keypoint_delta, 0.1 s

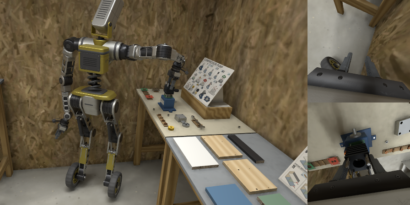R 171 484 1587, -20 98 -5, 27 0 -96, 60. L -694 1028 1647, -44 89 -14, -39 -4 92, 40. Base. Camera 1448, 4 36 93, 99 -11 0

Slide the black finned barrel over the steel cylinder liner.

R500519499502500490497500510 L500500500 B500500500
